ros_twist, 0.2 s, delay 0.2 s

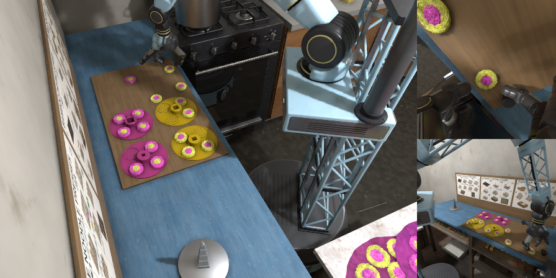R 687 -332 49, 0 -11 -99, 100 -6 1, 56, tips 0 -41 164, 30 125 156, 0 39 166, -30 120 161. Base. Camera 294 915 947, 11 -66 -75, -99 -15 -1

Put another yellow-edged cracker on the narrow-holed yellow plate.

twist: {linear: {x: 0.001, y: -0.006, z: -0.039}, angular: {x: -0.17, y: -0.03, z: 0.12}}
gripper: {position: 0.056}
thumb: {thumb_x: 0.000, thumb_y: 0.000, thumb_z: 0.000}
index: {index_x: 0.000, index_y: 0.000, index_z: 0.000}
middle: {middle_x: 0.000, middle_y: 0.000, middle_z: 0.000}
ring: {ring_x: 0.000, ring_y: -0.006, ring_z: 0.005}
cmd_vel: {linear: {x: 0.000, y: 0.000}, angular: {z: 0.00}}
